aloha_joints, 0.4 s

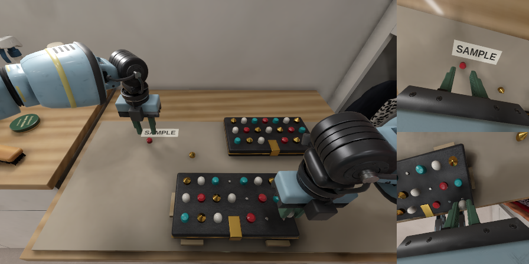R joints 101 51 -76 140 -93 99 -93, 329 -192 90, 0 -1 -100, 1 -100 1, 18. L joints 119 26 -103 76 -83 81 -132, 591 166 66, 0 0 -100, -1 -100 0, 34. Torso joints 427. Base. Head 0 46. Camera 184 0 478, 70 0 -72, 0 -100 0
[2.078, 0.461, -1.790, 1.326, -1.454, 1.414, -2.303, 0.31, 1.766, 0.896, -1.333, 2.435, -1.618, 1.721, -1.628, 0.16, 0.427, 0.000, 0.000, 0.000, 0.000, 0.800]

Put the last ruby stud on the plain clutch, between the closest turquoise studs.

[2.074, 0.461, -1.792, 1.330, -1.459, 1.410, -2.298, 0.31, 1.760, 0.897, -1.336, 2.435, -1.623, 1.718, -1.631, 0.00, 0.427, 0.000, 0.000, 0.000, 0.001, 0.800]
